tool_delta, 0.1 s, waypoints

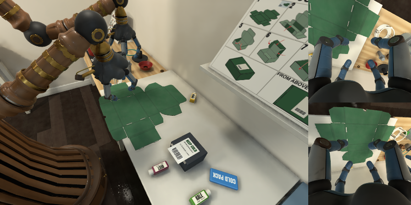R -140 399 512, 8 94 33, 21 -34 92, 89, tips 0 -60 179, 49 0 179, 0 49 179, -49 0 179. L -157 412 821, 0 100 0, -100 0 -10, 95, tips 0 59 179, 56 0 179, 0 -56 179, -56 0 179. Base. Camera 651, 2 70 72, 100 -3 0

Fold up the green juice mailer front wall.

R500500501500500500486t500509500i491500500m500491500r509500500 L503498499500500518494t500501499i493500498m500507498r507500498 B500500500
